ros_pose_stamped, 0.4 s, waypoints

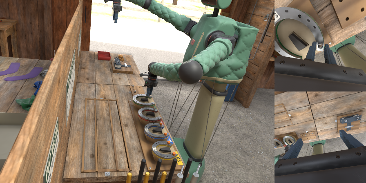R 755 -270 1370, 0 0 -100, 0 -100 0, 110. L 497 143 936, 0 0 -100, -72 -69 0, 24. Base. Camera 977 1530 1664, -24 -86 -44, -97 19 15
right_pose: {position: {x: 0.7554, y: -0.2704, z: 1.3696}, orientation: {x: 1.000, y: 0.000, z: -0.001, w: 0.001}}
right_gripper: {position: 0.1100}
left_pose: {position: {x: 0.4974, y: 0.1425, z: 0.9360}, orientation: {x: 0.920, y: -0.392, z: 0.000, w: 0.002}}
left_gripper: {position: 0.0242}
base: {forward: 0.0000, left: 0.0000, turn_left: 0.000}

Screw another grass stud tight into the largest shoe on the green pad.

right_pose: {position: {x: 0.7556, y: -0.2709, z: 1.3696}, orientation: {x: 1.000, y: 0.000, z: -0.001, w: 0.001}}
left_pose: {position: {x: 0.4976, y: 0.1418, z: 0.9363}, orientation: {x: 0.952, y: -0.306, z: 0.002, w: -0.001}}
